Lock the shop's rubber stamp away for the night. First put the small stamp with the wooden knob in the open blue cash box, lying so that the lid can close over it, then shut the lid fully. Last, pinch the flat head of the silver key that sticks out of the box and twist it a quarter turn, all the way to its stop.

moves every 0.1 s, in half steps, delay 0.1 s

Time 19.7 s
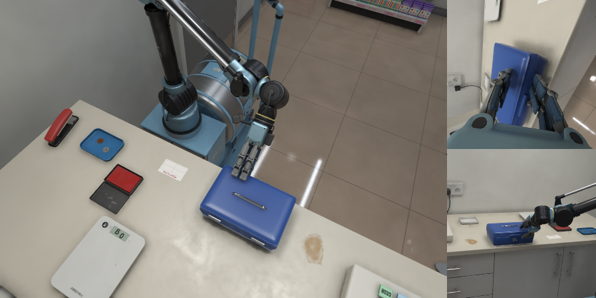C557 R520690356464564432530577556048

R502506504
hold
hold
R502486507503500500500
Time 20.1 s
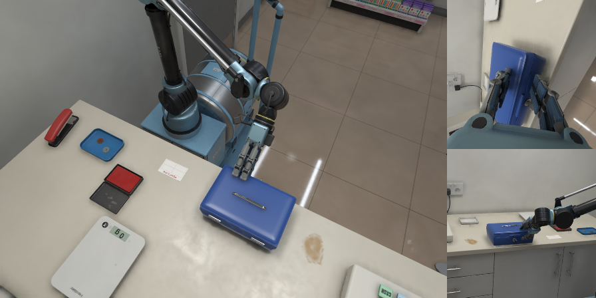C557 R520691356464563431529578556050

R507472513503498502500
R520478533505494517500
R533496551504488534483
R540512549507482553500
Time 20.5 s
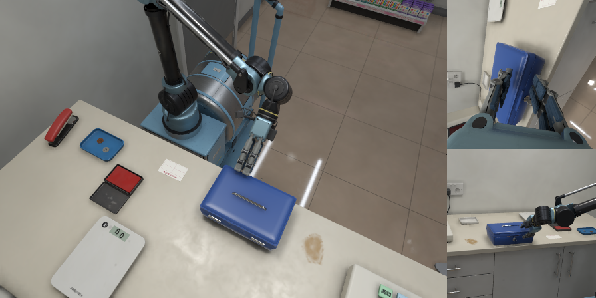C557 R523687360461562432522578558047

R540520534510476569500
R539526515511474577500
R535526504511474580500
R532526497511474580500
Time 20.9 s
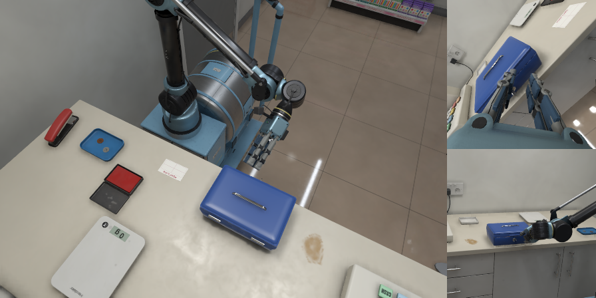C557 R530692366448544427474573563031

R531526496510474579500
R532526495510474579500
R534526496511476577500
R531524496510476571500
